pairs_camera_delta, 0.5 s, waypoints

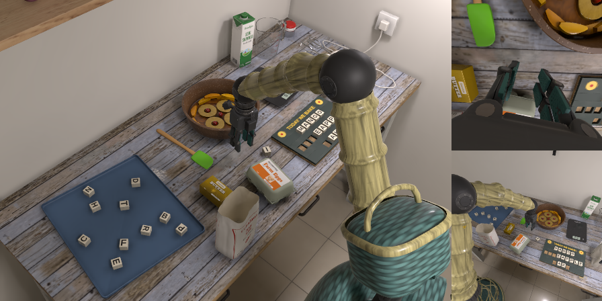R 54 -32 1563, -4 67 74, 83 -39 40, 40. Base. Camera 1217, 4 -67 -74

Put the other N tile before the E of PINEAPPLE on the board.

position x=-178 y=+39 z=-46 rotation rx=+1.2 ry=-24.0 rz=-25.7 | base forward=+0 left=+0 turn_left=+0.0
